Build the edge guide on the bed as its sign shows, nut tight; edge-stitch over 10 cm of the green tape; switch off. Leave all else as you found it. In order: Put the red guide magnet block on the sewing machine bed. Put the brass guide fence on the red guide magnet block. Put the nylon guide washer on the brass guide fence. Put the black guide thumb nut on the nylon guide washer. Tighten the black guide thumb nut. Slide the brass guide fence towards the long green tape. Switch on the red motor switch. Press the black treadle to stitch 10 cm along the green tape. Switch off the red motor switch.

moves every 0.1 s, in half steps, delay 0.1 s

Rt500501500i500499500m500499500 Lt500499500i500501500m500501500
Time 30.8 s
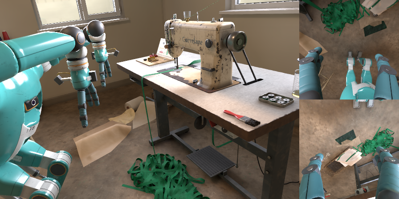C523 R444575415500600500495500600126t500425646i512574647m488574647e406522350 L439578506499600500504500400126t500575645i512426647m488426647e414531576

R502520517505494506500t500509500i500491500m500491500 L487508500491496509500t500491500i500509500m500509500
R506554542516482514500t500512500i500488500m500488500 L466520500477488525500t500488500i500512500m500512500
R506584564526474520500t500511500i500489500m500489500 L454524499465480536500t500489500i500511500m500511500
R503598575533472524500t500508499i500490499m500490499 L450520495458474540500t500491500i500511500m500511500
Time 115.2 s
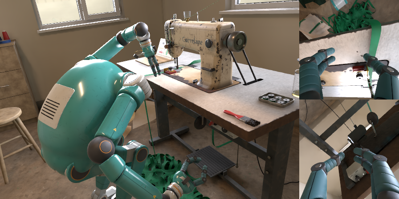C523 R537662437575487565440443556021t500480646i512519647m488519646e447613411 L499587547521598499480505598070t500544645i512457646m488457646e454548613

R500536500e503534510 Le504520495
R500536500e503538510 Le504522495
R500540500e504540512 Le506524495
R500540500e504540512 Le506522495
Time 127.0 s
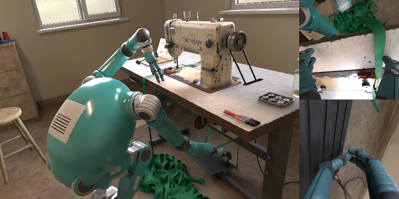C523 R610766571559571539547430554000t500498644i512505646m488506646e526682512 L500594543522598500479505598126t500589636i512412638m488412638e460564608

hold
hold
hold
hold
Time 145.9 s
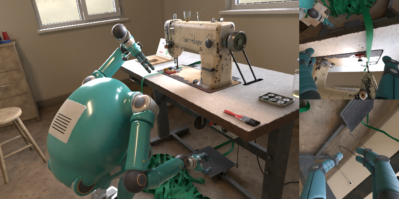C523 R559711496568554550492438578032t500475645i512524647m488524647e470658420 L491578542553584508484500599126t500589637i512412638m488412638e459561605

R471420400507492474500
R473412408510494472500
R474406412513494468500
R474402415515496468500
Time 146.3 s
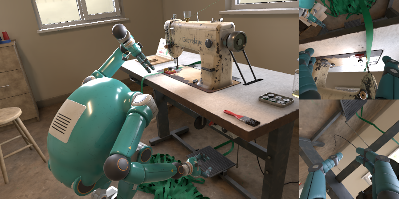C523 R553693475573538557476437574032t500475645i512524647m488524647e457633412 L491578542553584508484500599126t500589637i512412638m488412638e459561605

R474400415516496467500
R474400415516496467500e456446516
R476402415516496467500e464458514
R477402417516496467500
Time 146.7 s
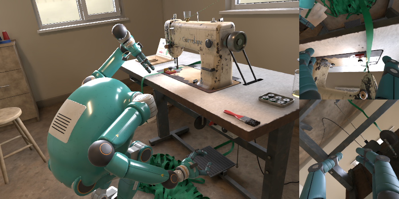C523 R548673460577516562460437567032t500475645i512524647m488524647e445618414 L491578542553585508484500599126t500589637i512412638m488412638e459561605

R475402418515496468500
R478402428515498472500
R486406447511502478500
R492408468506504486500
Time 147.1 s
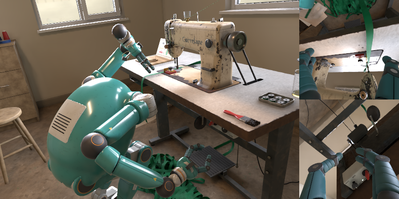C523 R543648442576491565443442558032t500475645i512524647m488524647e440611417 L491578542553584508484500599126t500589637i512412638m488412638e459561605

R496410488503506494500
R500412500504510498500
R502416504502510499500
R501428502500508500500
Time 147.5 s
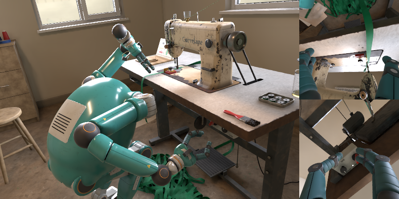C523 R542629440579486560444443560032t500475645i512524647m488524647e434602421 L491578542553585508484500599126t500589637i512412638m488412638e459561605

R501448502500506500500e477482521
R501468502e479506516
R500486500501502497500e490510507
Re496504502
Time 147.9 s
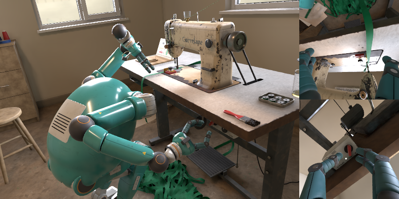C523 R542619440581486557446443562032t500475645i512524647m488524647e430597426 L491578542553584508484500599126t500589637i512412638m488412638e459560605

hold
hold
hold
hold
L497500499
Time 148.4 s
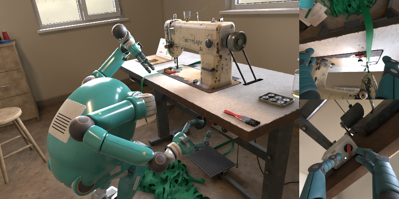C523 R542618440581486557446443562032t500475645i512524647m488524647e429597426 L491578542553584508484500599126t500589637i512412638m488412638e459561605

hold
hold
hold
R518494513501500502500t500504500i500495500m500495500
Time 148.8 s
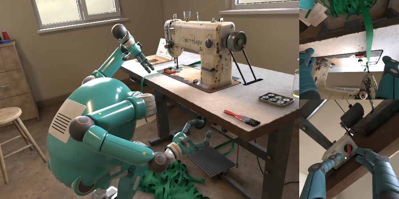C523 R542619440581486557446443562032t500475645i512524647m488524647e429598426 L491578542553584508484500599126t500589637i512412638m488412638e459560605

R534488523499500503500
R535490525t500504500i500495500m500495500
R525494518t500504500i500495500m500495500
R518496513t500504500i500495500m500495500
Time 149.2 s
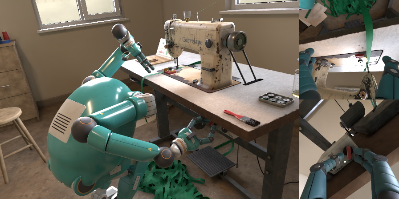C523 R548617444581487557447443562023t500479645i512520647m488519647e432597423 L491578542553584508484500599126t500589637i512412638m488412638e459560605

R510498506t500504500i500495500m500495500
R504500503t500504500i500494500m500495500
Rt500504500i500494500m500495500
Rt500499500i500494500m500495500
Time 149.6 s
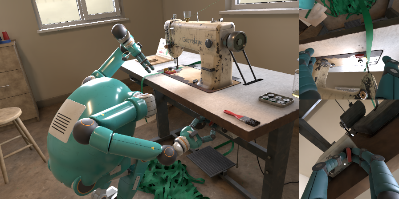C523 R550616445581487557447443563013t500483645i512514647m488514647e434598422 L491578542553584508484500599126t500589637i512412638m488412638e459560605

Rt500499500i500494500m500495500
R500498500498500496500t500501500i500499500m500499500
R502500499489502492500t500506498i500497498m500498498
R502500499467506476500t500510496i500495497m500495497
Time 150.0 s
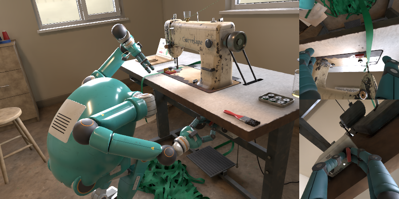C523 R550616445581486557446445563011t500483646i512510647m488511647e434599422 L491578542553584508484500599126t500589637i512412638m488412638e459560605

R501500502443510460500t500512496i500491496m500492497
R501500502427512446500m500493497
R500500500419514439500t500511496
R500500500417514440500m500495498
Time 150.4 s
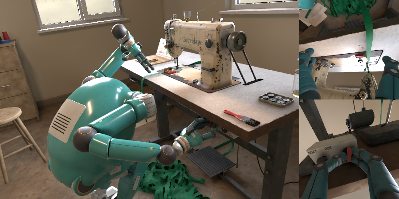C523 R550616445581486557442495581009t500484645i512512647m488509646e431607423 L491578542553584508484500599126t500589637i512412638m488412638e459560605

R500500500421514444500
R500500500436510454500
R502500499453508466500
R502498499476504481500i500491497m500492497
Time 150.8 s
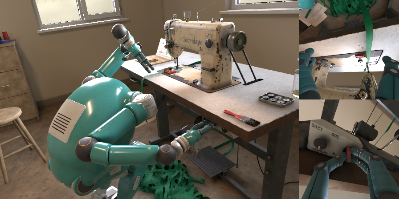C523 R550617446581487557459556571005t500488644i512510646m488509646e430620426 L491578542553584508484500599126t500589637i512412638m488412638e459560605

hold
Ri500492497
R502498499500500500500m500493497
hold
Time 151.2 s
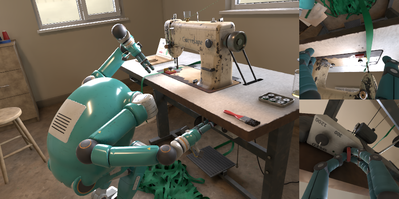C523 R550617446581487557463564568005t500488644i512510646m488509646e430623426 L491578542553584508484500599126t500589637i512412638m488412638e459560605

Rt500505498i500493498m500495498
R501498497t500502499i500497499m500498499
R498498496t500499500i500501500m500501500
R498500496t500498500i500502500m500502500
R498500496t500496500i500503500m500503500
Rt500495500i500504500m500504500
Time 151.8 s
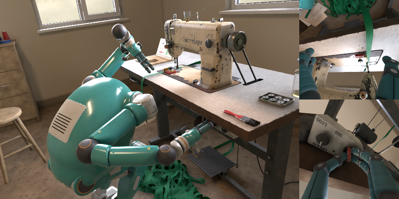C523 R550616445581487557463564567008t500487644i512513647m488511646e430623426 L491578542553584508484500599126t500589637i512412638m488412638e459560605

Rt500491501i500511500m500512500
R494500497i500509500m500510500
R487502493
R477504485504500503500t500497500
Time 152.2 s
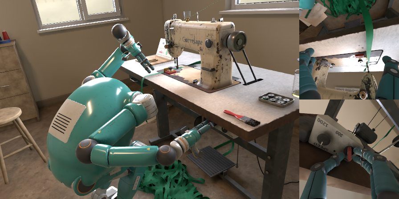C523 R549616445581487557463564568024t500479645i512521647m488519646e429623427 L491578542553584508484500599126t500589637i512412638m488412638e459560605

R467506479510498506500e477484516
R460508476521494514500t500499500m500501500
R456510476530492523500
R452510477540490529500
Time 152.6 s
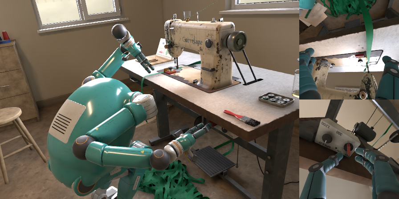C523 R543618441581486557459556572029t500476645i512523647m488523646e425620430 L491578542553584508484500599126t500589637i512412638m488412638e459561605

R450512478544490533500e480452517
R452512477544490533500e487450514
R456510480541490531500e493456508
R466508486533492524500
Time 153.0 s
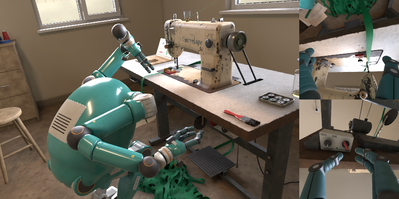C523 R532620436580486559445521581030t500476645i512523647m488523646e421611434 L491578542553584508484500599126t500589637i512412638m488412638e459561605

R478504491521494514500
R489504497510496506500
hold
R500500500
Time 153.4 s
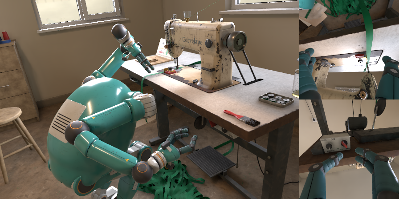C523 R527621434579485560440500580030t500476645i512523647m488523646e420607435 L491578542553584508484500599126t500589637i512412638m488412638e459561605

hold
hold
hold
hold
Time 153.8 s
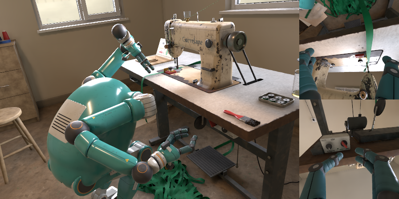C523 R527621434579485560440500580030t500476645i512523647m488523646e420607435 L491578542553584508484500599126t500589637i512412638m488412638e459561605

hold
hold
hold
hold
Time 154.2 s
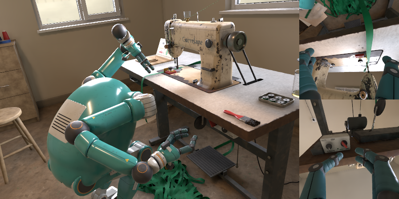C523 R527621434579485560440500580030t500476645i512523647m488523646e420607435 L491578542553584508484500599126t500589637i512412638m488412638e459561605

done
